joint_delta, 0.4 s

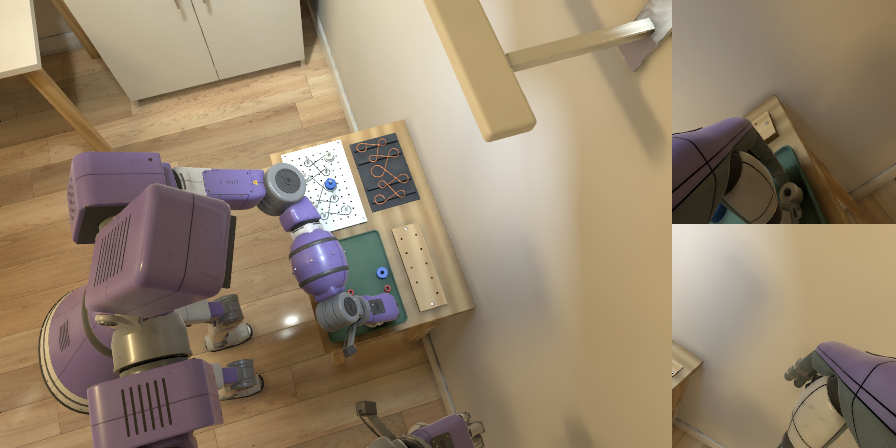R joints 21 117 20 111 102 -61 32, 473 -339 402, 0 0 -100, 100 0 0, 96, tips 15 -12 123, 21 106 124, 4 106 125, -13 107 122. L joints 86 6 -92 89 23 -83 90, 492 -96 21, 0 0 -100, -100 -1 0, 9, tips 15 -28 125, 15 -63 126, 7 -43 74, -10 -40 66. Torso joints 433. Base. Camera 333 -258 1298, 9 32 -94, 96 -27 0

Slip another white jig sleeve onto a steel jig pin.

L509504510517509484495491t501491498i501509497m500500498r500500497
